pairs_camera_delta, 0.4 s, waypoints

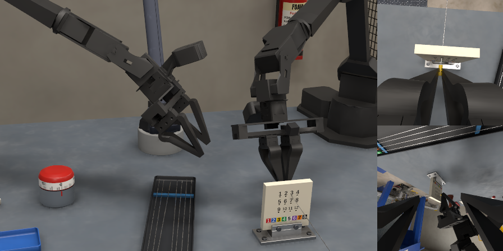R 22 28 1033, 68 73 7, 19 -27 94, 66. L 156 94 1041, 9 100 -1, -97 8 -24, 5. Camera 532, 2 -94 -35

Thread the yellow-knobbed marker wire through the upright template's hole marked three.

L: position x=+2 y=+4 z=-10 rotation rx=+0.1 ry=-0.1 rz=-0.1 grip=-5
